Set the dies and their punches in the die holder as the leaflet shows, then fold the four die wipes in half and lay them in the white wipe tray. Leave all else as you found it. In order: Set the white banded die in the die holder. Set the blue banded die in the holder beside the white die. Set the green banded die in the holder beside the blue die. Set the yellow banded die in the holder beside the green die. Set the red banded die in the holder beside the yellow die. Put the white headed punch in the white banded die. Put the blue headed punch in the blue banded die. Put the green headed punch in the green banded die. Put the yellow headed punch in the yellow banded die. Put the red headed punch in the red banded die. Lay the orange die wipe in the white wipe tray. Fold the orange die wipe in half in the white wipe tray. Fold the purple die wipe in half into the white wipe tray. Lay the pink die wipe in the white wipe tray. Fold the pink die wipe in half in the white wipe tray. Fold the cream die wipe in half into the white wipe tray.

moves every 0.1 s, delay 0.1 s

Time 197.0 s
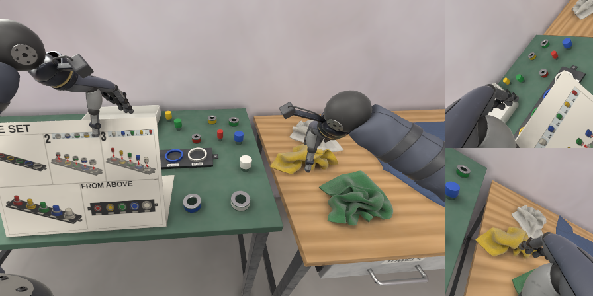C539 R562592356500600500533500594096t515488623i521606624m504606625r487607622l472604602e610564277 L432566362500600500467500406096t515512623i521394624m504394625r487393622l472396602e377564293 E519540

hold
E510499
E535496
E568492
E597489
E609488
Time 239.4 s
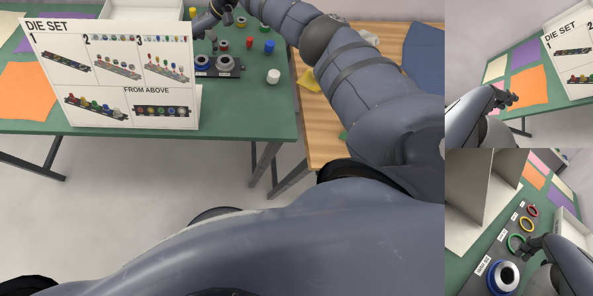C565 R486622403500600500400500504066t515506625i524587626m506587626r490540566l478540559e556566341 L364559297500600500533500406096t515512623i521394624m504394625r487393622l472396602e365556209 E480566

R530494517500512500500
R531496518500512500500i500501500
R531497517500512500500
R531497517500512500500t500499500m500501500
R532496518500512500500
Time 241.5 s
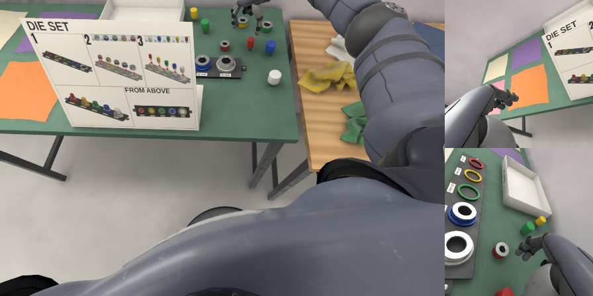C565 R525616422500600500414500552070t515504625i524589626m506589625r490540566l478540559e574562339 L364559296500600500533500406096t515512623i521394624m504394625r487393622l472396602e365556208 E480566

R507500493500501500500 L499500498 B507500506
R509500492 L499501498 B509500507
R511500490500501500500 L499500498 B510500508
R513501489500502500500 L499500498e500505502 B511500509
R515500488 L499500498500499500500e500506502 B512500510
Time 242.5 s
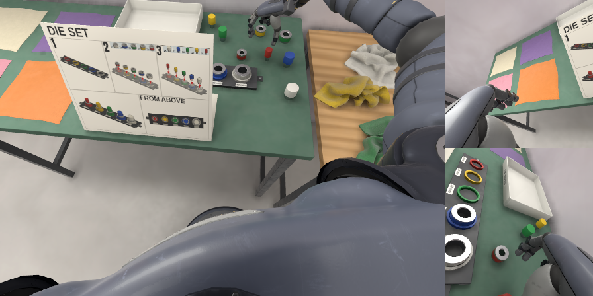C565 R540617409500600501417500556070t515504625i524589626m506589625r490540566l478540559e598562328 L363560294500600500534500406096t515512623i521394624m504394625r487393622l472396602e366560208 E480566

R520500483499503500500 L499500499 B516500513
R521500483 B516500513
R521500481500502500500 B516500514
R522500481500503500500 L500500499500499500500 B517500513
R522499481500503500500 B517500513
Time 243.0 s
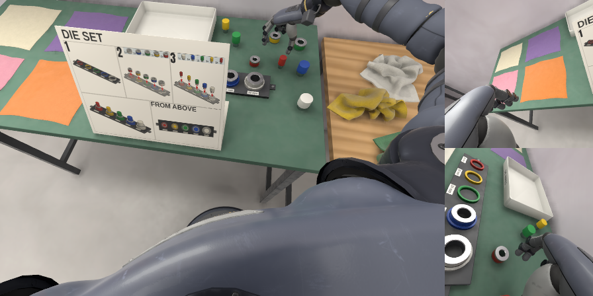C565 R551617399500600501420500561070t515504625i524589626m506589625r490540566l478540559e610559318 L363560294500600500535500406096t515512623i521394624m504394625r487393622l472396602e366561208 E480566

R522500481499502500500 B516500513
R521500481499502501500 B516500513
R520500481500503500500 B516500513
R520500481500503500500 B515500512
R519500482 B514500512
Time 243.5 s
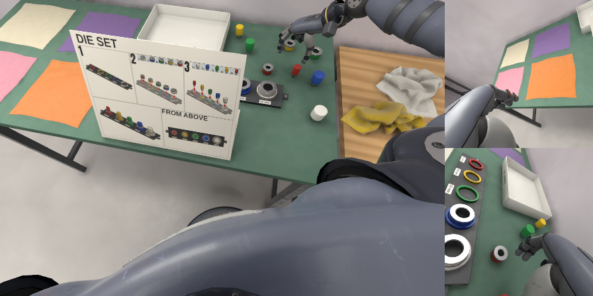C565 R563617388500600500424500565070t515504625i524589626m506589625r490540566l478540559e621555306 L363560294500600500535500406096t515512623i521394624m504394625r487393622l472396602e366561208 E480566

R519500482500502500500 L500499501500501500500 B514500511
R517500483500503500500 L501499502 B513500510
R516500484 L501500502 B512500509
R515500485499502500500 L501500501 B511500509
R514500487499502500500 L501500501 B510500508
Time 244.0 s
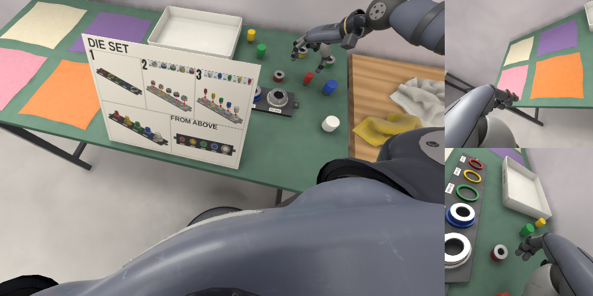C565 R572617379500600500426500568070t515504625i524589626m506589625r490540566l478540559e627549296 L363560295500600500534500406096t515512623i521394624m504394625r487393622l472396602e366559208 E480566

R512500488500502500500 L501500501 B508500507
R511500489 L501500502500501500500 B507500506
R510500490500501500500 L502500502 B506500504
R508500493 L502499502 B505500503
R507500495500501500500 L501500502 B504500502
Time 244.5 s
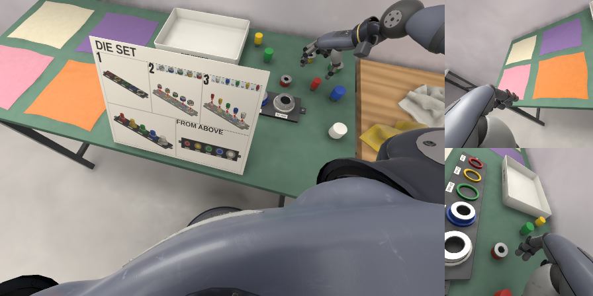C565 R578617373500600500428500569070t515504625i524589626m506589625r490540566l478540559e629545290 L364560296500600500534500406096t515512623i521394624m504394625r487393622l472396602e365558208 E480566

R505500496500501500500 L501500502 B502500502
R503499497 L501500502500501500500
R502499498 L501499501
R502500499500501500500 L501499501
hold
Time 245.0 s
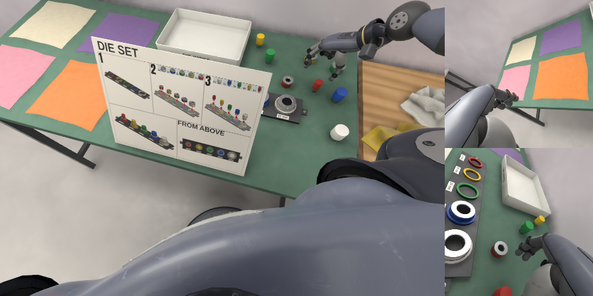C565 R579617372500600500429500571070t515504625i524589626m506589625r490540566l478540559e630544288 L364560297500600500533500406096t515512623i521394624m504394625r487393622l472396602e365558209 E480566

R501500499 L500500502
hold
hold
R499500500 L500500499
L500500499
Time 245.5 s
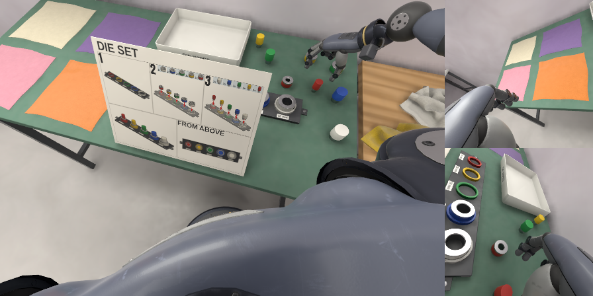C565 R579617372500600500429500571070t515504625i524589626m506589625r490540566l478540559e630544288 L364560297500600500533500406096t515512623i521394624m504394625r487393622l472396602e365558209 E480566

R500500501
L500500500
R501500501
R503500502
R507501505500501500500
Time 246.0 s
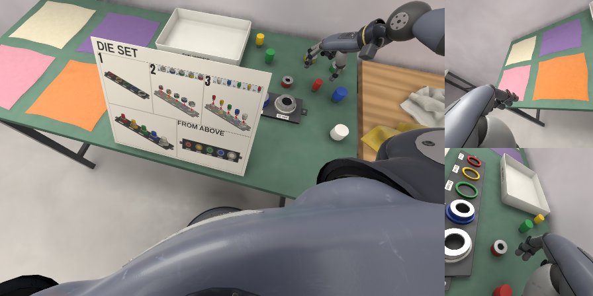C565 R580617372500600500429500571070t515504625i524589626m506589625r490540566l478540559e630544288 L364560297500600500533500406096t515512623i521394624m504394625r487393622l472396602e365557209 E480566

R510502508500502500500i500501500
R514502512500502500500t501505500i500499500m500497500r500500499l501500500
R517503514500503500500t500499500i500501500m501500500r500501500
R521503517500503500500t501504500i500498500m500497500
R524503519500503500500t500499500i500501500m500501500r500500501
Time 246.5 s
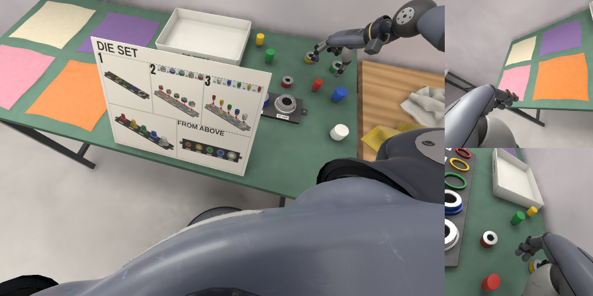C565 R589618379500600500433500574068t515506625i524589626m506588625r490540566l479540559e629546291 L364560297500600500533500406096t515512623i521394624m504394625r487393622l472396602e365557209 E480566

R524503520500504500500t500499500i500499500l500499501
R525504520500504500500t500499500i500501500m500501500
R525504520500504500500t500499500i500499500
R525504520500504500500t500499500i500502500
R524504520501504499500t500504500i500499500m500497500r500500499l500500499
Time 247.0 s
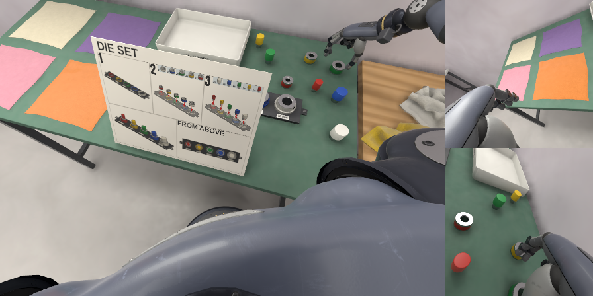C565 R602620390499600499438500579068t515506625i524589626m506588625r490540566l479539560e626551297 L364560297500600500533500406096t515512623i521394624m504394625r487393622l472396602e365558209 E480566

R523507519501504499500t500500499m500499500r499500500
R519515516500503500500t500506500i500498500m500497500r500500499
R513522511t500498500m500501500r500501500
R506524506
R502522501l500500501
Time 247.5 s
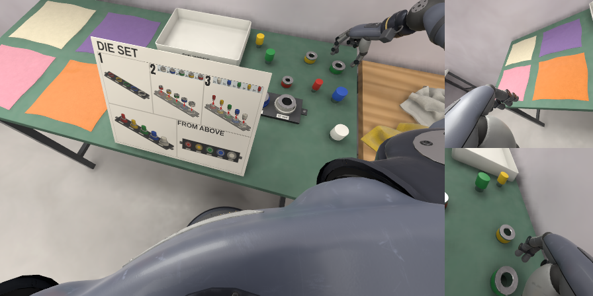C565 R611629397499600499442500581065t515507625i524588626m506587626r490541566l479539559e621558305 L364560297500600500533500406096t515512623i521394624m504394625r487393622l472396602e365558209 E480566

R501518499
R500514499r500499500
R500509500
R500505501
R499502501
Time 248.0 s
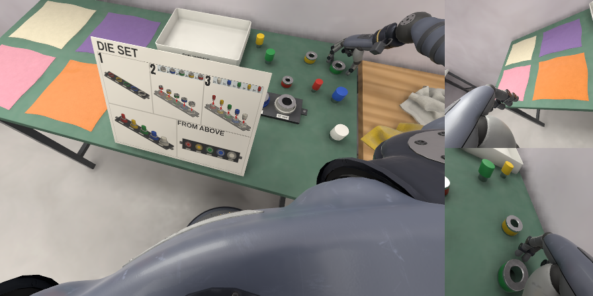C565 R611636397500600500442500581067t515506625i524588626m506587626r490540566l478539560e619561306 L364560297500600500533500406096t515512623i521394624m504394625r487393622l472396602e365558209 E480566

hold
R500500499
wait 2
Ri500501500m500499500
Rt500504500i500497500m500495500
hold
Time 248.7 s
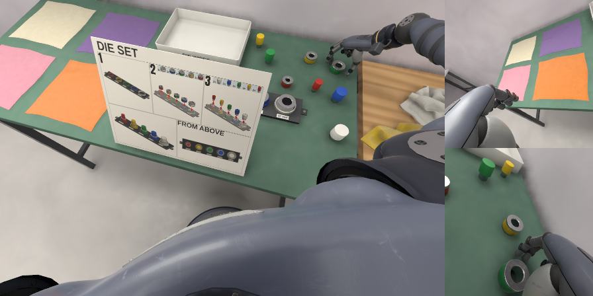C565 R611636397500600500442500581067t515506625i524588626m506587626r490540566l478539560e619561306 L364560297500600500533500406096t515512623i521394624m504394625r487393622l472396602e365557209 E480566

Rt500504500m500495500
Rt500504500i500496500m500495500
Rt500504500m500495500
Rt500504500i500496500m500495500
Rt500504500i500496500m500495500
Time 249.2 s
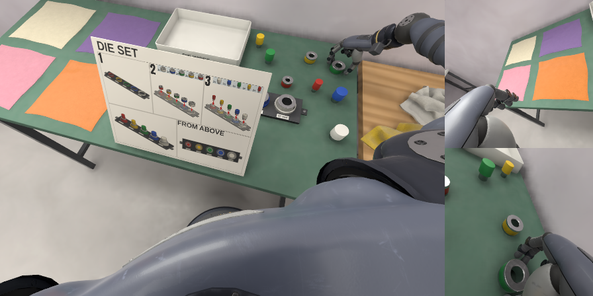C565 R611636397500600500442500581054t515512625i524583626m506579626r490540566l478539560e619561306 L364560297500600500533500406096t515512623i521394624m504394625r487393622l472396602e365557209 E480566

Rt500504500i500496500m500498500
Rt500504500i500495500m500500499
Rt500504500i500495500
Rt500504500i500494500
Rt500504500i500499500
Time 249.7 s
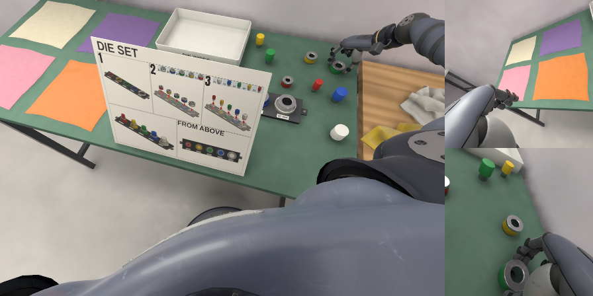C565 R611636397500600500442500581044t515518625i524576626m506578625r490540566l478539560e619561306 L364560297500600500533500406096t515512623i521394624m504394625r487393622l472396602e365557209 E480566

Rt500501499i500498499
Rt501511498i499493498m500495499r500501499l501501498
Rt501522495i499487498m500489498r500500497l501500497
Rt502528493i498484497m500486497
Rr500500497l501500497
Rt502528492i498483496m500487496r500500497
Rr500500497l501500497
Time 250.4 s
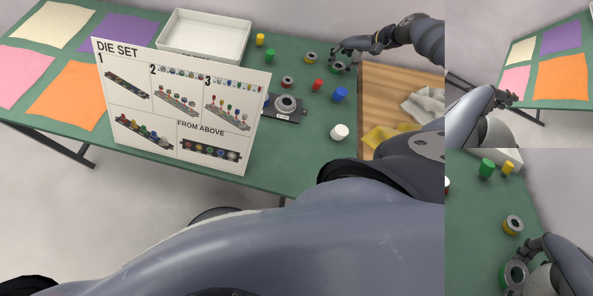C565 R611636397500600500442500581040t515520624i524575625m506576625r490540562l479539556e619561306 L364560297500600500533500406096t515512623i521394624m504394625r487393622l472396602e365557209 E480566

Rr500500497l500500498
Rr500500497l500500498
R500498500
R500495500r499501498l500501498
R500489500
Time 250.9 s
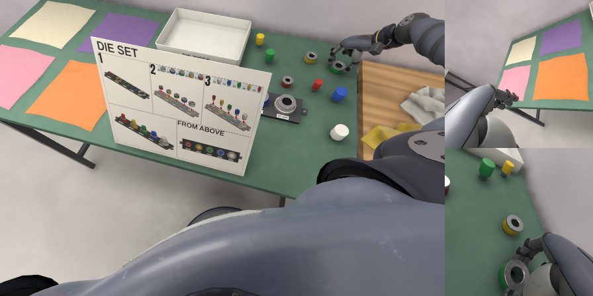C565 R611636397500600500442500581040t515520624i524575625m506576625r491540558l479539553e619561306 L364560297500600500533500406096t515512623i521394624m504394625r487393622l472396602e365557209 E480566

R500482500
R498475499r500501499l500501499
R495469498
R486471496500497500500
R475478493500493500500r500501499l500501499
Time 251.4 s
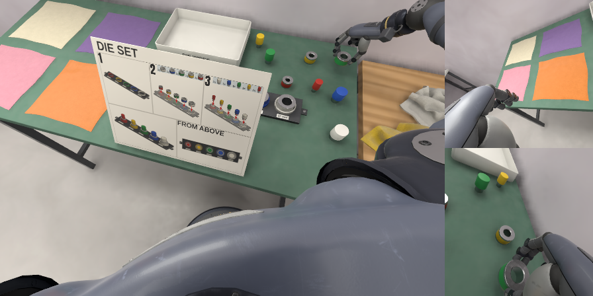C565 R608623396500600500440500580040t515520624i524575625m506576625r490541557l478541552e622555303 L364560297500600500533500406096t515512623i521394624m504394625r487393622l472396602e365557209 E480566

R466487490500490500500
R462494490500489500500
R461498489500489500500
R461499489500489500500e499497503
R461499489500490501500
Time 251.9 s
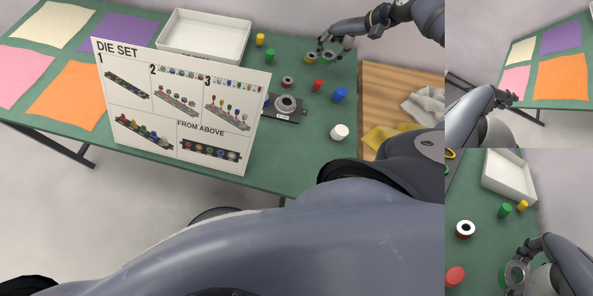C565 R588620391501600500425501567040t515520624i524575625m506576625r490542556l478542551e623553302 L364560297500600500533500406096t515512623i521394624m504394625r487393622l472396602e365557209 E480566

R461498489500490501500
R461499488500489500500
R461499489500489500500
R462499490500489500500
R462498490500490500500
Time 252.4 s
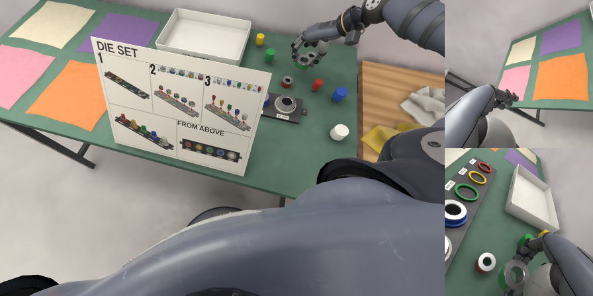C565 R567620385500600500413500550040t515520624i524575625m506576625r490542556l478542551e621555305 L364560297500600500533500406096t515512623i521394624m504394625r487393622l472396602e365557209 E480566

R461498489500490500500
R461498489500489501500
R461498489500489501500
R461499489500489500500e488504514
R461499488500490500500
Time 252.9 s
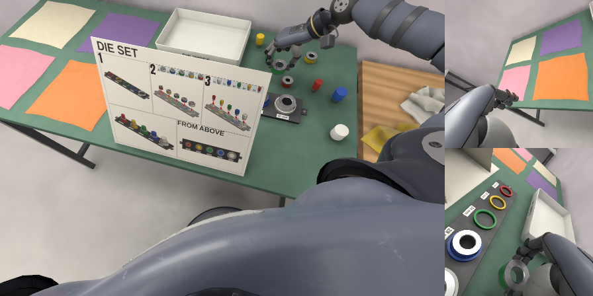C565 R545620380500600500405500531040t515520624i524575625m506576625r490542556l478542551e615559312 L364560297500600500533500406096t515512623i521394624m504394625r487393622l472396602e365557209 E480566

R462500488500490500500
R463502486500491500500
R463503485500493500500
R465504485500495500500t504528492i498484497m499486496r500501500
R469505485500496501500
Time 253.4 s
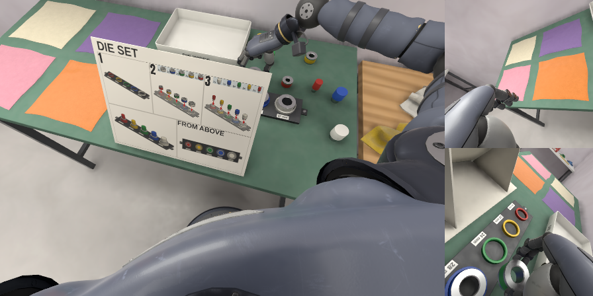C565 R524621372501600500401501517040t515520624i524575625m506576625r490542556l478542551e607563320 L364560297500600500533500406096t515512623i521394624m504394625r487393622l472396602e365557209 E480566

R474505487500496501500e489503509
R479504489500497500500
R485502492
R491501495500499500500
R496500497
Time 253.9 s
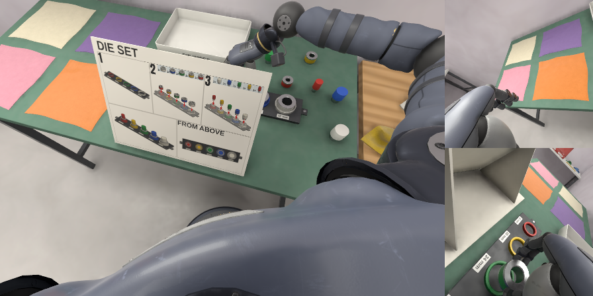C565 R514624367501600500401500512040t517520624i523575626m506575625r490543556l478542551e603564323 L364560297500600500533500406096t515512623i521394624m504394625r487393622l472396602e365557209 E480566

Rt501528491m500487496
hold
hold
hold
R500500500
R500501500
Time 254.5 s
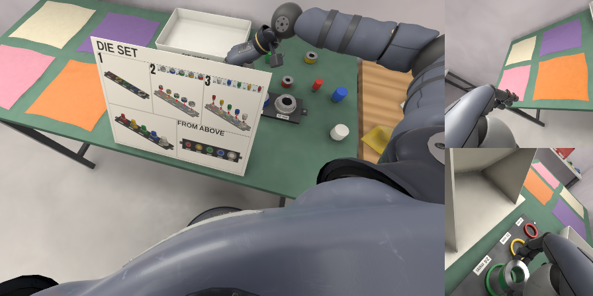C565 R514624367500600500401500512040t516520624i523575626m506575625r490543556l478542551e603564323 L364560297500600500533500406096t515512623i521394624m504394625r487393622l472396602e365557209 E480566

R500503499
R500504499
R500505499
R500505499
R500504499t501528492
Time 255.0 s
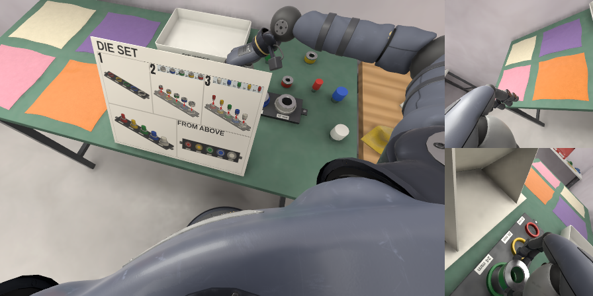C565 R514626367500600500401500512040t516520624i523575626m506575625r490543556l478542551e602566323 L364560297500600500533500406096t515512623i521394624m504394625r487393622l472396602e365557209 E480566

R500504499
R500505499
R500505500
R500504500
R501504500
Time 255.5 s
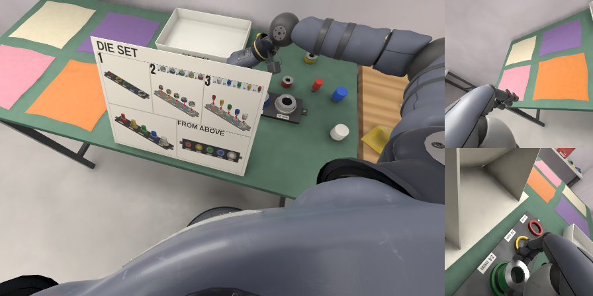C565 R513629367500600500401500512040t515520624i523575626m506575625r490543556l478542551e602567323 L364560297500600500533500406096t515512623i521394624m504394625r487393622l472396602e365557209 E480566

R501505500
R500504499
R500504499
R500505500
R501506500
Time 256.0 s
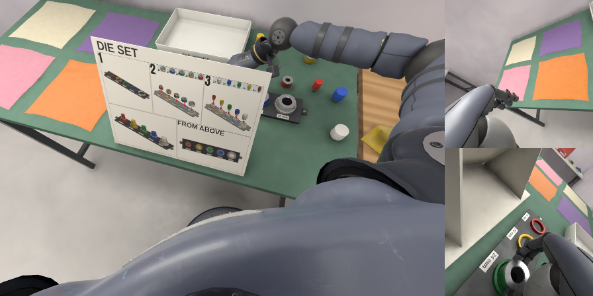C565 R513632367500600500401500512040t515520624i523575626m506576625r490543556l478542551e602568323 L364560297500600500533500406096t515512623i521394624m504394625r487393622l472396602e365557209 E480566

hold
R500501500
hold
hold
hold
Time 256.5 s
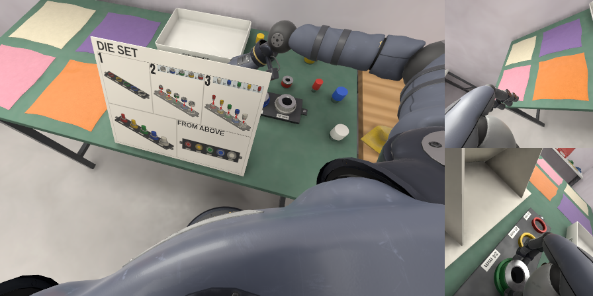C565 R514633367500600500401500512040t515520624i523575626m506576625r490543556l478542551e601568323 L364560297500600500533500406096t515512623i521394624m504394625r487393622l472396602e365557209 E480566

R500499500
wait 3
R500500500t502525493i499486497m500488496
Rt501512498i500494499m500494499
Rt500499500i500501500m500501500
Rt500498500i500502500m500502500
Rt500498500i499503500m500503500
Rt500497500i500504500m500504500
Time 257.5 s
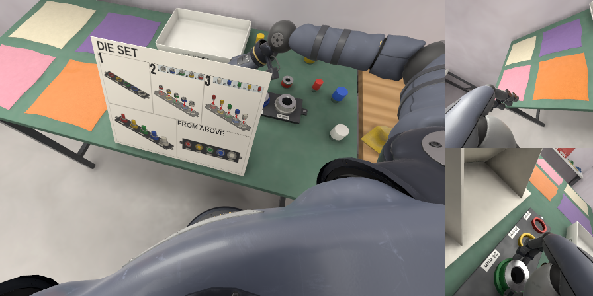C565 R514633367500600500401500512045t515517624i524577626m506578625r490543556l478542551e601568323 L364560297500600500533500406096t515512623i521394624m504394625r487393622l472396602e365557209 E480566

Rt500490500i500509500m500509500r500498502l500499501
Rt500491500i500507500m500507500r500498506l501498505
R500500500t500494500m500504500r500500505l500498504
Rr500499503l501498504
Rr500500502l500499504
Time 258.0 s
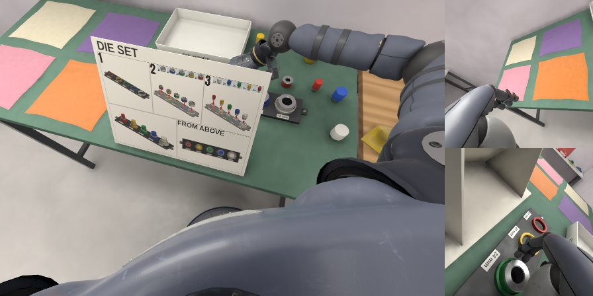C565 R514633367500600500401500512062t515508624i523585626m506585625r490541561l478540555e601568323 L364560297500600500533500406096t515512623i521394624m504394625r487393622l472396602e365557209 E480566

hold
Rr500500502
Rr500500502l501500502
hold
Rr500500502
R500499500
R500497500
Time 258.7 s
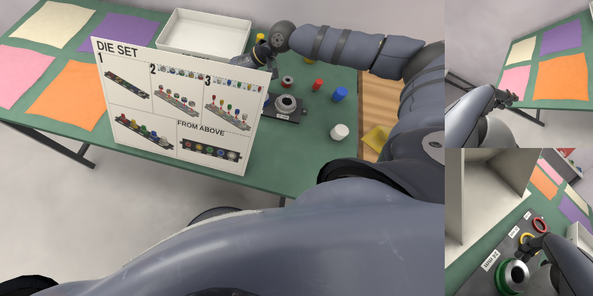C565 R514633367500600500401500512062t515508624i523585626m506585625r490541565l479539560e601568323 L364560297500600500533500406096t515512623i521394624m504394625r487393622l472396602e365557209 E480566

R500491500r500500501
R501485500
R502480501
R504476501
R513477505500502500500
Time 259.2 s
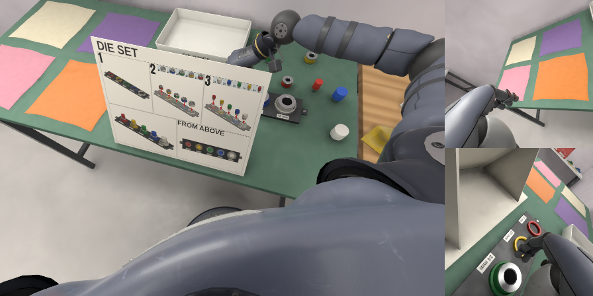C565 R514624367500600500401500512062t515508624i523585626m506585625r490541566l479539560e603565323 L364560297500600500533500406096t515512623i521394624m504394625r487393622l472396602e365557209 E480566

R526483509500505500500
R535489512499507500500
R538495513499508500500
R538498513500508500500
R538498514500507500500
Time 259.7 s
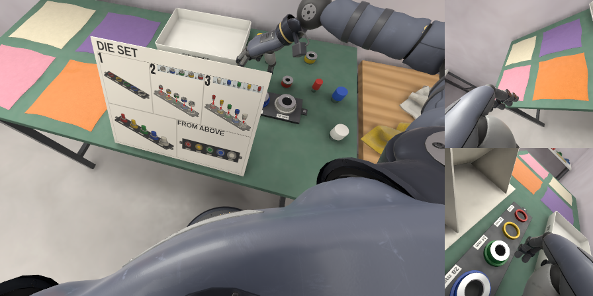C565 R532619373500600500403500524062t515508624i523585626m506585625r490541566l479539560e612560315 L364559297500600500533500406096t515512623i521394624m504394625r487393622l472396602e365557209 E480566

R537499515500508500500
R536499517500510500500
R535500520500512500500e508492492
R533501523500513500500
R532501525500513500500
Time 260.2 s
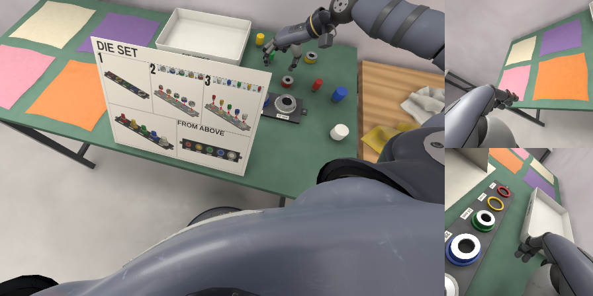C565 R552619383500600500410500543062t515508624i523585626m506585625r490541566l479539560e617557310 L364559297500600500533500406096t515512623i521394624m504394625r487393622l472396602e365557209 E480566

R532502524500513499500
R532502524500514499500
R532502524500514500500
R532501524501514500500
R532501524501514500500
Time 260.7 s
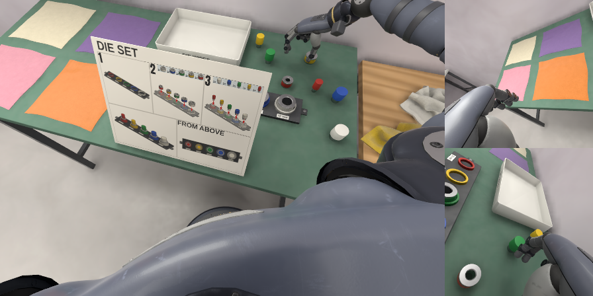C565 R570620396500600500424500565062t515508624i523585626m506585625r490541566l479539560e617558310 L364559297500600500533500406096t515512623i521394624m504394625r487393622l472396602e365557209 E480566

R532502524500514499500
R531502524500514499500
R529507522501513500500
R525515519501511500500e492503509
R517523513500507499500e490506510
